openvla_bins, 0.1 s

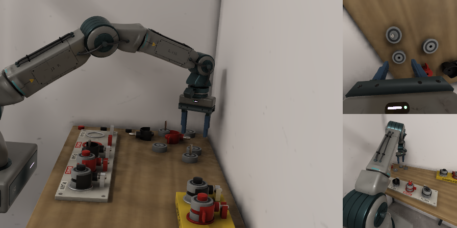R 76 57 1707, -8 96 25, -94 -15 29, 63. Camera 543, 8 -97 -24

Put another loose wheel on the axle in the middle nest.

128 128 128 128 128 128 146
